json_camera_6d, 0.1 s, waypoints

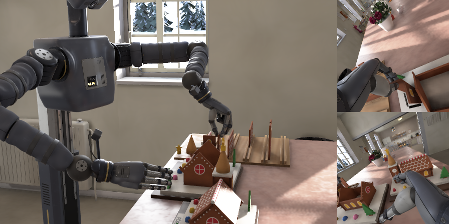R -45 185 1280, 58 27 77, 81 -9 -58, 96, tips 15 -12 123, 21 106 124, 4 106 125, -13 107 122, -28 104 102. L 190 79 1582, 1 99 16, -99 -1 13, 1, tips 15 -37 124, 24 -51 126, 7 -54 125, -10 -43 56, -22 -42 51. Base. Camera 1480, -2 -98 -22
{"right": {"position": [-0.045, 0.185, 1.280], "rotation": [0.089, -0.957, 0.275, 0.809, -0.091, -0.581], "gripper": 0.096, "thumb": [0.015, -0.012, 0.123], "index": [0.021, 0.106, 0.124], "middle": [0.004, 0.106, 0.125], "ring": [-0.013, 0.107, 0.122], "little": [-0.028, 0.104, 0.102]}, "left": {"position": [0.190, 0.079, 1.582], "rotation": [-0.130, 0.164, -0.978, -0.991, -0.009, 0.131], "gripper": 0.001, "thumb": [0.015, -0.037, 0.124], "index": [0.024, -0.051, 0.126], "middle": [0.007, -0.054, 0.125], "ring": [-0.010, -0.043, 0.056], "little": [-0.022, -0.042, 0.051]}, "base": [0.000, 0.000, 0.000]}

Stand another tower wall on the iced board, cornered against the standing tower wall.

{"right": {"position": [-0.045, 0.184, 1.281], "rotation": [0.089, -0.957, 0.275, 0.809, -0.092, -0.581], "gripper": 0.096, "thumb": [0.015, -0.012, 0.123], "index": [0.021, 0.106, 0.124], "middle": [0.004, 0.106, 0.125], "ring": [-0.013, 0.107, 0.122], "little": [-0.028, 0.104, 0.102]}, "left": {"position": [0.186, 0.082, 1.583], "rotation": [-0.131, 0.161, -0.978, -0.991, 0.010, 0.135], "gripper": 0.000, "thumb": [0.019, -0.053, 0.119], "index": [0.021, -0.042, 0.121], "middle": [0.006, -0.047, 0.121], "ring": [-0.010, -0.043, 0.056], "little": [-0.021, -0.042, 0.051]}, "base": [0.000, 0.000, 0.001]}
